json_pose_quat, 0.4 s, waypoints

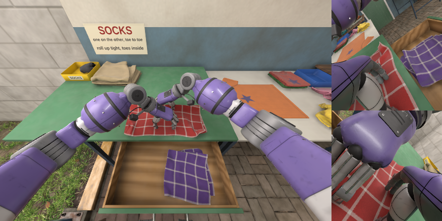R 584 7 836, 19 3 -98, -2 100 3, 64, tips 15 7 125, 21 86 125, 4 86 125, -13 87 121. L 472 4 835, 1 -1 -100, -1 100 -1, 64, tips 15 -7 124, 21 -87 125, 4 -86 125, -13 -86 122. Base. Head 0 48. Camera 173 0 1283, 67 0 -74, 0 -100 0
{"right": {"position": [0.584, 0.007, 0.836], "rotation": [0.094, -0.007, 0.995, 0.014], "gripper": 0.064, "thumb": [0.015, 0.007, 0.125], "index": [0.021, 0.086, 0.125], "middle": [0.004, 0.086, 0.125], "ring": [-0.013, 0.087, 0.121]}, "left": {"position": [0.472, 0.004, 0.835], "rotation": [0.003, -0.006, 1.000, -0.007], "gripper": 0.064, "thumb": [0.015, -0.007, 0.124], "index": [0.021, -0.087, 0.125], "middle": [0.004, -0.086, 0.125], "ring": [-0.013, -0.086, 0.122]}, "base": [0.000, 0.000, 0.000], "head": [-0.001, 0.837]}

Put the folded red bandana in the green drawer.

{"right": {"position": [0.584, 0.006, 0.832], "rotation": [0.095, -0.008, 0.995, 0.014], "gripper": 0.022, "thumb": [0.017, 0.038, 0.120], "index": [0.021, 0.067, 0.124], "middle": [0.004, 0.075, 0.124], "ring": [-0.013, 0.078, 0.121]}, "left": {"position": [0.472, 0.004, 0.833], "rotation": [0.002, -0.004, 1.000, -0.007], "gripper": 0.015, "thumb": [0.017, -0.044, 0.117], "index": [0.020, -0.064, 0.123], "middle": [0.004, -0.073, 0.124], "ring": [-0.013, -0.078, 0.122]}, "base": [-0.001, 0.000, 0.000], "head": [-0.001, 0.835]}
